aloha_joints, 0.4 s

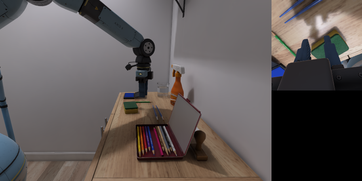R joints -65 48 8 74 -7 59 49, 440 743 87, 0 0 -100, 42 -91 1, 30. Camera 918 214 292, -69 68 -25, 71 71 -1
[-1.136, 0.830, 0.134, 1.294, -0.121, 1.027, 0.853, 0.32]

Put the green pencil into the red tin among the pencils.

[-1.203, 0.914, 0.209, 1.185, -0.187, 1.058, 0.658, 0.32]
